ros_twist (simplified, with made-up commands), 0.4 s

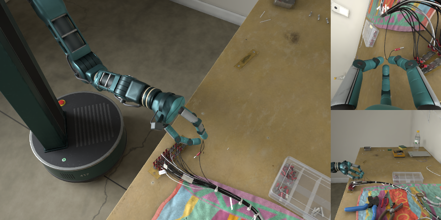R 475 -586 56, 63 -62 -48, -28 39 -87, 13, tips 0 -15 152, 13 8 153, -13 7 153. Camera 290 -931 731, 14 55 -82, 97 -24 0

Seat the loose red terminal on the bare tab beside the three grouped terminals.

twist: {linear: {x: 0.006, y: -0.014, z: -0.002}, angular: {x: 0.01, y: 0.62, z: 0.03}}
gripper: {position: 0.026}
thumb: {thumb_x: 0.000, thumb_y: -0.017, thumb_z: 0.000}
index: {index_x: 0.013, index_y: 0.008, index_z: 0.000}
middle: {middle_x: -0.015, middle_y: 0.008, middle_z: 0.000}
